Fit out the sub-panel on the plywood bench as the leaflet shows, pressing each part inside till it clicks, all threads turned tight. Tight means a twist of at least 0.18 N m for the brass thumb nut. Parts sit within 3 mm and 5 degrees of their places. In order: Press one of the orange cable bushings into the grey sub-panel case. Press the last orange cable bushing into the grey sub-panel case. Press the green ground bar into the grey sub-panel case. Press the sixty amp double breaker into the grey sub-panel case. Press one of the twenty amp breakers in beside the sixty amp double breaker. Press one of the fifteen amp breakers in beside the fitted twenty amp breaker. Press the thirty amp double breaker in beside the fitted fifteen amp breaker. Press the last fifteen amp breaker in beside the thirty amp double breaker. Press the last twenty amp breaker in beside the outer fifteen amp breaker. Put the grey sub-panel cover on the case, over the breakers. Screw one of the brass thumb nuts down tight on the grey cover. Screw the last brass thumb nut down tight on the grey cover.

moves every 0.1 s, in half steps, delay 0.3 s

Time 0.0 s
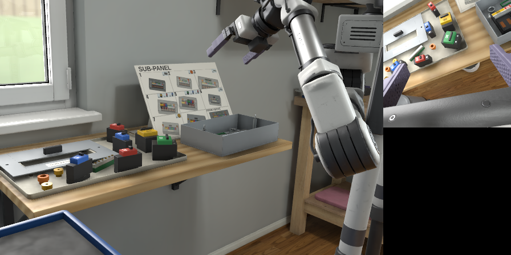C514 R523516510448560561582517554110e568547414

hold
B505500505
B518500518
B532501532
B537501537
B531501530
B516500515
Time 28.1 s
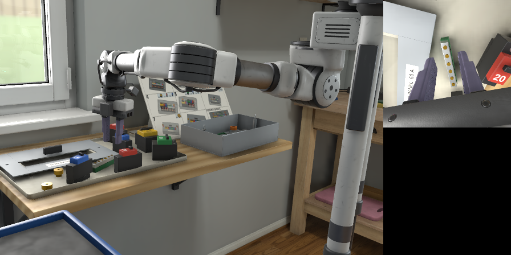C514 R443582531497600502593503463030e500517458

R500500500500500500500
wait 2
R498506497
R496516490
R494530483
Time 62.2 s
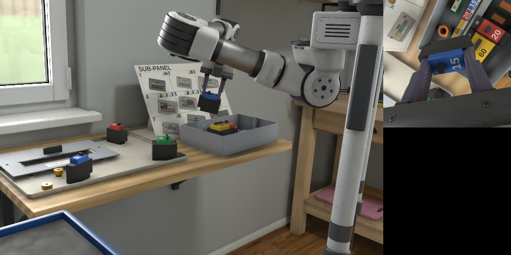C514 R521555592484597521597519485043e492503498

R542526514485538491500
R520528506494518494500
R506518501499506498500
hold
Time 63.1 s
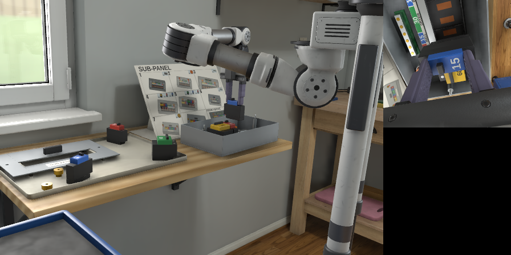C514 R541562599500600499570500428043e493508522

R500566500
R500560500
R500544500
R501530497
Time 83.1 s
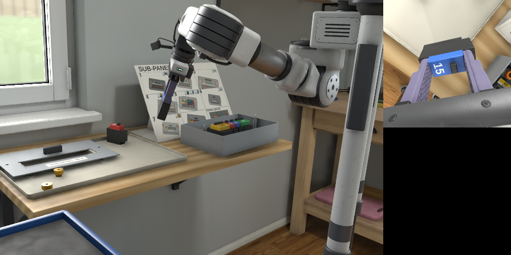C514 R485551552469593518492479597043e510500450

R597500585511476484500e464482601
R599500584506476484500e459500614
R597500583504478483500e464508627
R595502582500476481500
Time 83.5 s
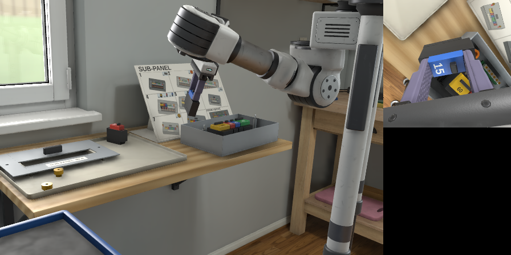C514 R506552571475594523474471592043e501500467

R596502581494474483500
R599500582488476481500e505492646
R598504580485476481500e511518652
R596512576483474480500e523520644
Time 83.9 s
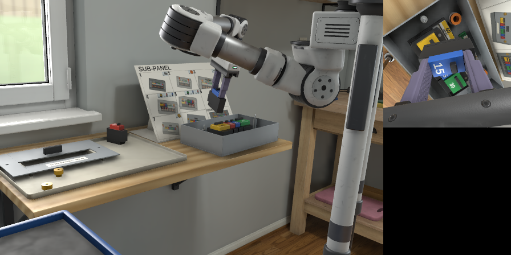C514 R527552590484597520454475585043e494498494

R588524567483478485500e542486618
R573536555485482488500e560440583
R540538534491488494500e548440543
R512534511498496497500e523470514
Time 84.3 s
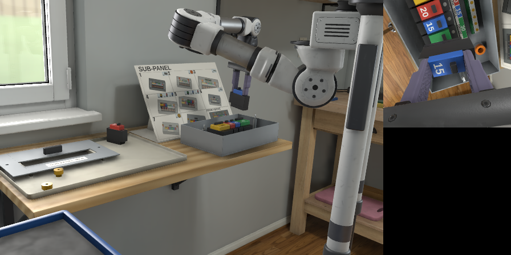C514 R549554607495600506436493577043e497499526

R500520500
R497506499
hold
hold
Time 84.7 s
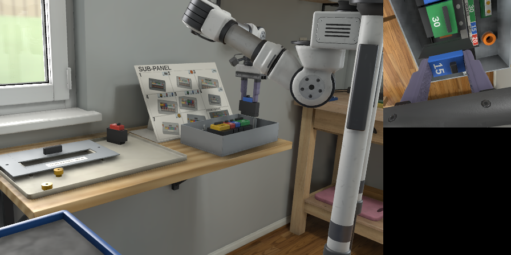C514 R557562613500600499431500573043e507490539

R498512501
R498530501500498500500e503498505
R500552500e510492508
R502564499e512490511
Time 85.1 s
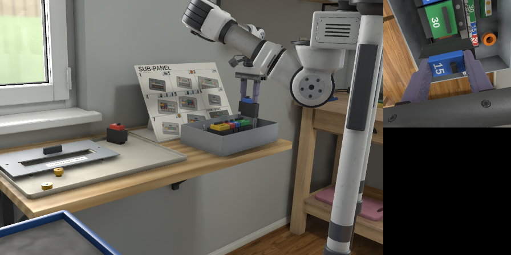C514 R556562613500600500431500573043e507490539

R500558500e511492514
R500542500e509494511
R499532498e507496507
R499526498e507496507
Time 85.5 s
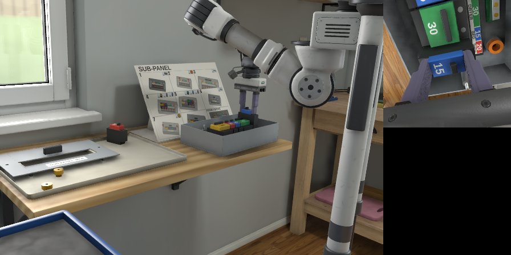C514 R556574613500600500431500572043e508489541

R500522500e507496507
R499524498e508496509
R500526500e509496511
R497534499e505502511
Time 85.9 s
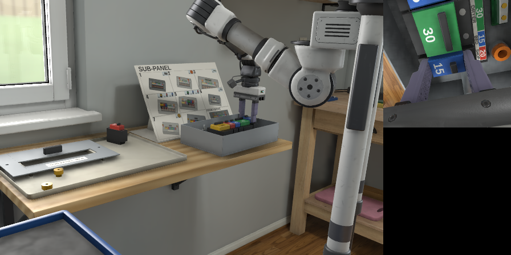C514 R556581613500600500431500572043e510488543

R497534499e504506510
R497532499e500510507
R499516498e491516501
R499498498e485518495
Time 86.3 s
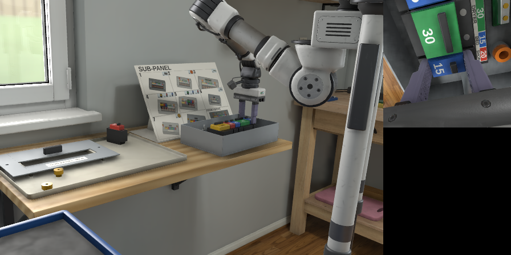C514 R556582613500600500431500572043e512486544

R500494500
R500494500
hold
hold
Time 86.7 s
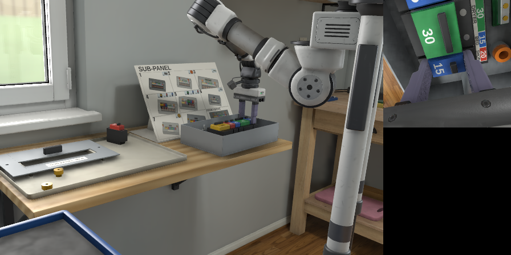C514 R556582613500600500431500572043e511487543

R500500500500500500500
hold
hold
hold
R500500500500500500510
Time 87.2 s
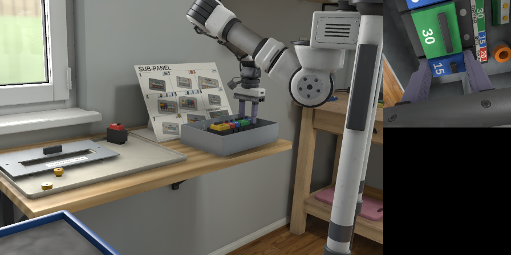C514 R556582613500600501431500572043e510488543

hold
hold
hold
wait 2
R499494498
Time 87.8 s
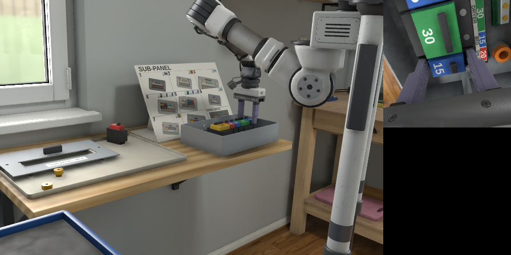C514 R556582613500600501431500572053e510488543

R497476499500502500500e491508489
R489456498501510502500e476520477
R466440495508522505500e460530456
R441436493515540512500e446546437
R412452487522560519500e439564418
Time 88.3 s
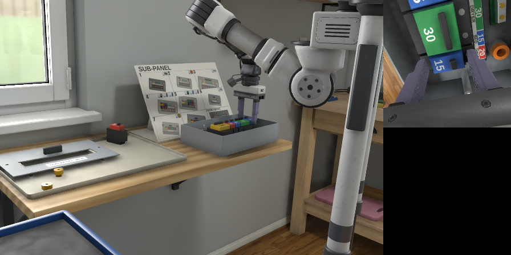C514 R556578613500600501432499573053e509488542

R392472486522572524500e440572405
R383488484519576530500e455548396
R381496481514578534509e474526400
R380498479504578536500
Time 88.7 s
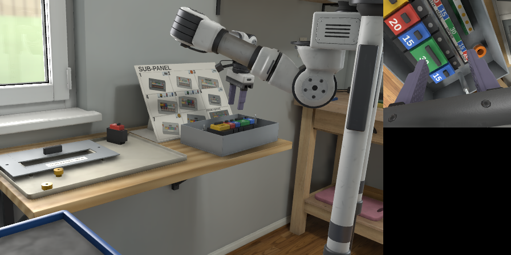C514 R541566611491599515462483591053e499498529

R379498477495578537500
R378500476488576536500
R377500474483576537500
R379500473478576536500
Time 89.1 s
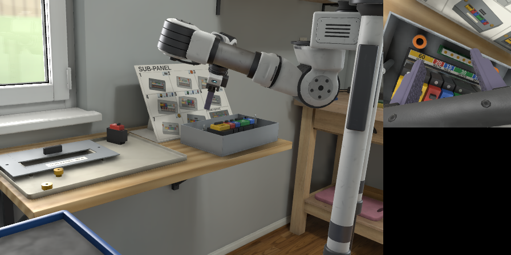C514 R514565606480593530523475594062e492506507

R380502472473576532500
R381504474469578527500
R380510472467578519500
R384516470464578511500
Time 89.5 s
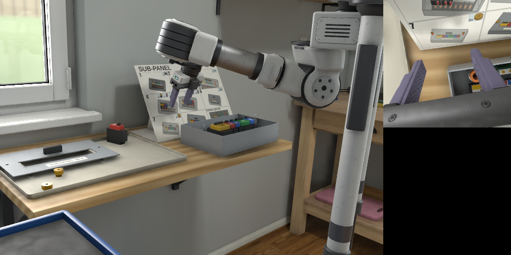C514 R488565600473591530574500567062e492506494

R388522469463576502500
R395528472461576491500
R403530474464572485500
R418526476472564482500
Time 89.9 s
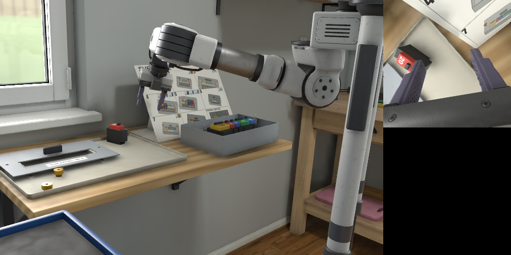C514 R462568594477595521597521513062e491509492

R436520481479550485500
R456514487486534490500
R477506493491520494500
R491502496
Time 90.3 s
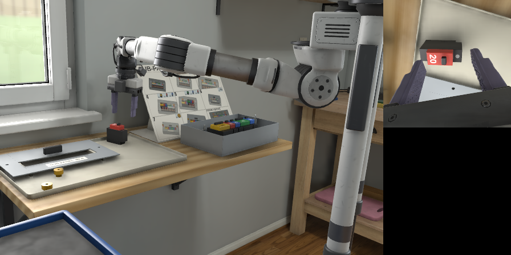C514 R442574588495600505592506461062e489515504

hold
hold
R501508502500504500500
R502516503500506500500
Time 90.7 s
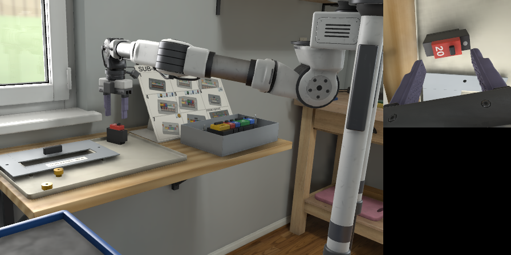C514 R437575587500600500586500450062e490518513

R503528505500506500500
R503536505500506500500
R500536504
R499530503500500500460
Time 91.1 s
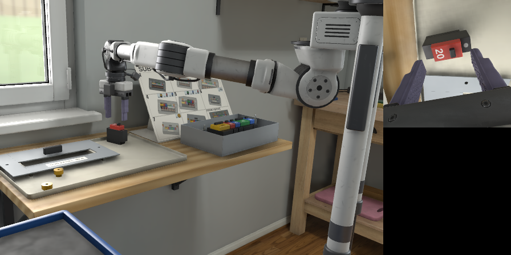C514 R438578587500600500585500447062e489519513

R500518500500500500460
R500508500500500500460
hold
R500500500500500500460
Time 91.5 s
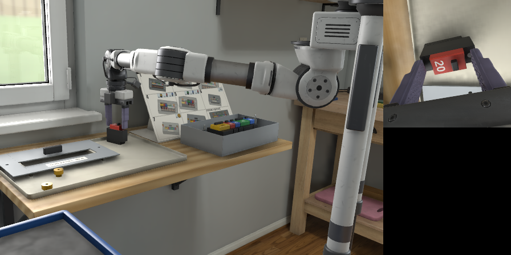C514 R438585588500600500584500446062e489523513

R500500500500500500490
R500500500500500500490
R500500500500500500490
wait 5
R500486500
R500464500
R500430500
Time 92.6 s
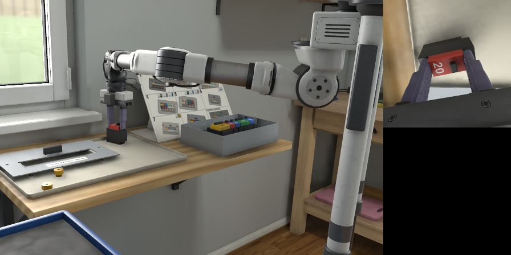C514 R438585588500600500584500446043e489523513

R504406500501498502500
R522398500505488504500
R543406504510476508500
R573430506516458514500
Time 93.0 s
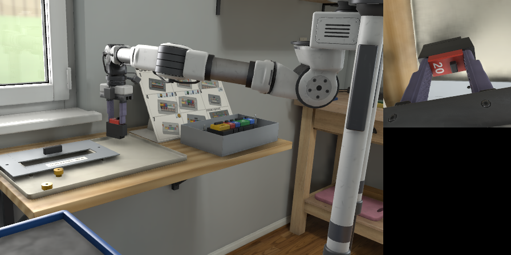C514 R438578588500600500584500446043e489519513

R599456511524442516500
R613480511530432514500
R619494512533430510500e517468430
R621500515533428503500e507498451
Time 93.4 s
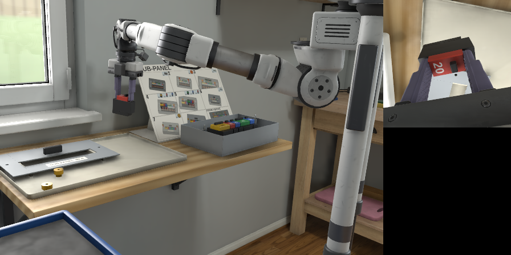C514 R445559588495600505590507457043e491507504

R622500517535428495500e500510474
R622500520533426489500e501500490
R620500521530426481500e503488508
R617500523529426475500e502488525
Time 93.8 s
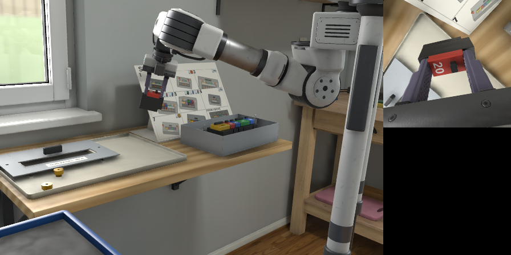C514 R472555591477595521597520516043e494501489

R615500524526426469500e490516540
R614500527522426467500e487522554
R611500529516426466500e492508566
R609500530511426465500e503486576
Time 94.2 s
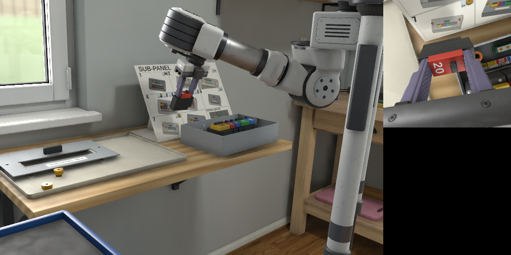C514 R499555596475592530574499567043e494500490

R610500532506424465500e510480586
R608502536500424467500e514492605
R604502541491424468500e517514620
R602504544483426470500e528510627
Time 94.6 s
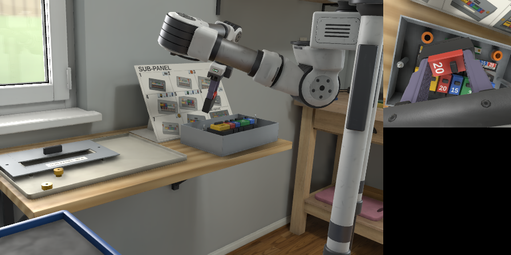C514 R523555602482594530525475594043e493501504

R594506544478430476500e540498619
R575508536480444484500e541490590
R556514524485460488500e541470557
R540516518487468491500e554420529
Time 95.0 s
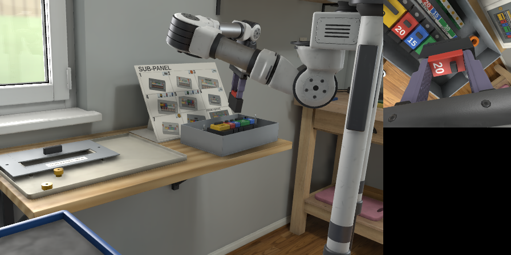C514 R546556611492598516465482592043e497502529

R525520513492478495500e552418514
R511520507499488498500e532452506
R504516502e513482501
Re504494500
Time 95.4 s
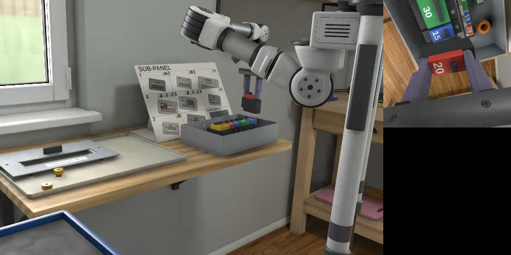C514 R560559617499600501435499576043e508493543

hold
hold
R497512499
R497530499e503498505
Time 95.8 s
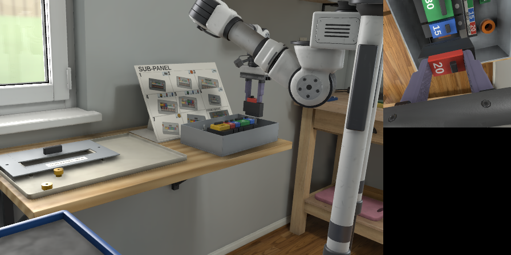C514 R562563618500600500431499572043e512487544

R500550500e511494510
R500562500e514494515
R500558500e511498514
R497542499e510496512
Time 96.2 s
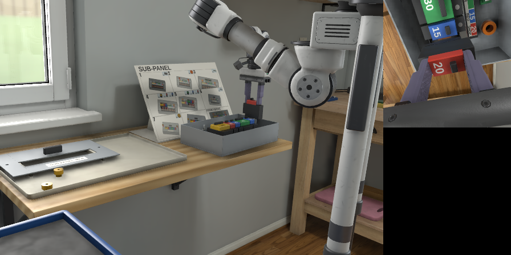C514 R561566618500600500431500573043e512487545

R499530498e508496509
R500524500e507498507
R500522500e507500507
R499524498e508500509
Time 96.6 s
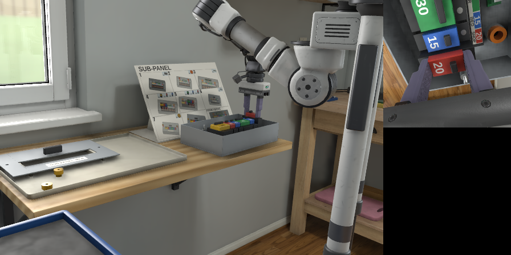C514 R561578618500600500431499573043e515486548

R499524498e509498511
R497532499497500499500e508504512
R497534499
R497532499
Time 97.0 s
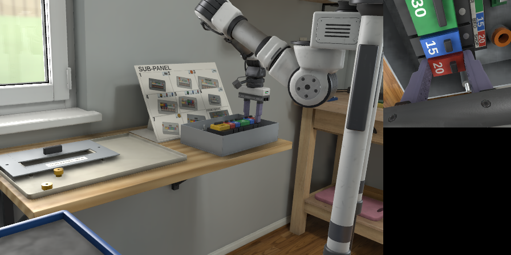C514 R562582618500600501431499573043e516485549

R497514499e491514501
R497498499e486516497
R497494499e489512498
hold
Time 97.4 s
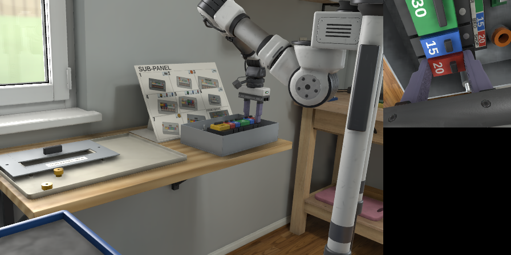C514 R562582618500600501431499573043e518484549

hold
R500498500500500500500
hold
hold
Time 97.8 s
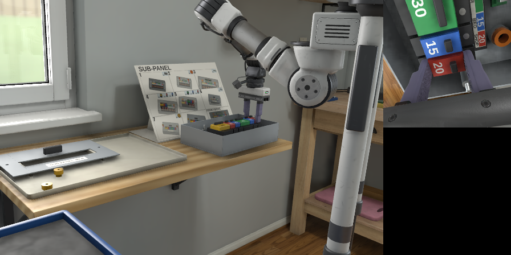C514 R562582618500600501431499573043e516486549

hold
R500500500
hold
hold
hold
R500500500500500500510
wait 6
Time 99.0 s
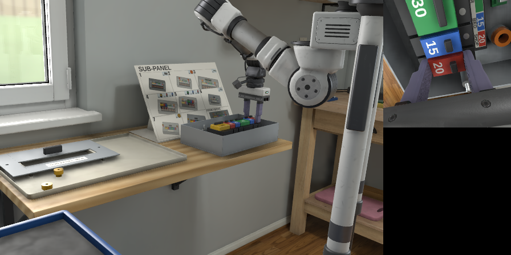C514 R562582618500600501431499573043e516486549

R500488500
R497470499497500499500e492502491
R476458492502506503500e469514470
R443460477510516508500e443528439
R413468463515524512500e425546412
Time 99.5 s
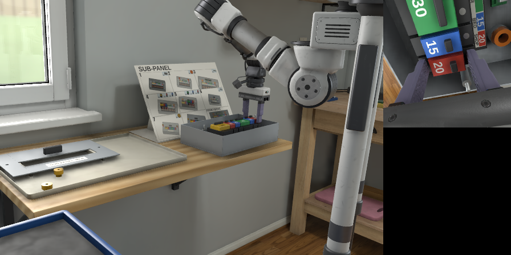C514 R562581618500600501431499573053e516485548

R393480454517530515500e416572394
R383488451519532519500e425580382
R379494451517532520500e448550374
R380498448513532520500e474518377
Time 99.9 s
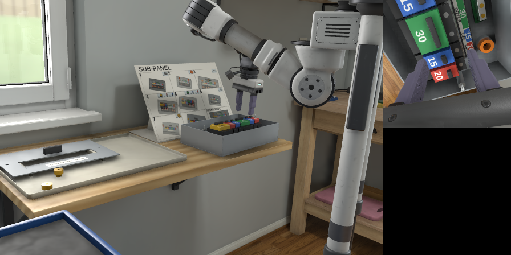C514 R553573615496600506437493578053e505491536

R381498447507532522523e487508383
R381500447502532522500e495510392
R380500446500530522500e504506402
R380500446496530519500
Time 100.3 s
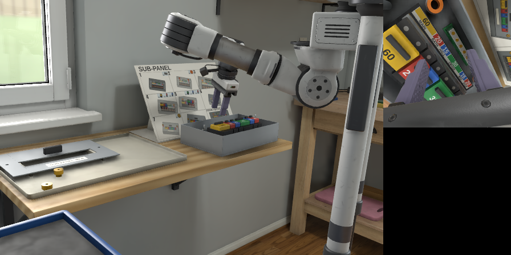C514 R524570602484596522462473589053e493502509

R380498446493530519500
R379500444488528519500
R381500443486528519500
R382500445485530517500
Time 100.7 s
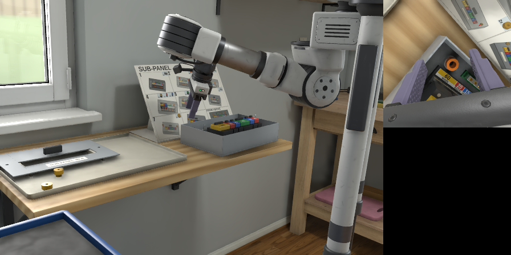C514 R498570591475593527489469595066e493504487

R382500445485530517500
R381502443484528515500
R381506443484528512500
R382508445486530511500
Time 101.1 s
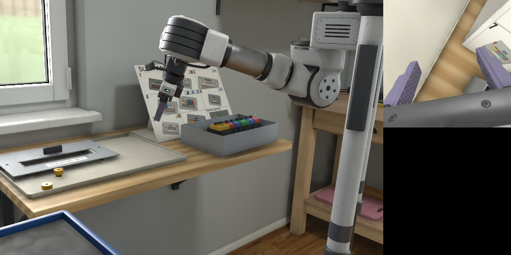C514 R472570578468592524513479597076e496505474

R383510446488530510500
R385514445490530506500
R386520447493532504500
R387524449495532503500
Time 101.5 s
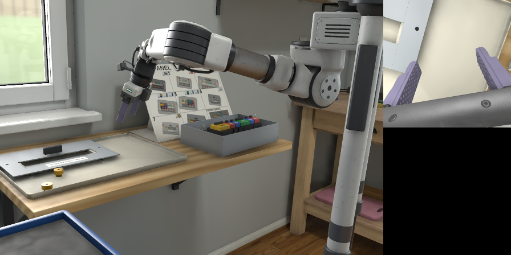C514 R449571567464591521533491594076e497508469

R388526450496532500500
R392526453497532499500
R399524457500530500500
R422520467501522502500
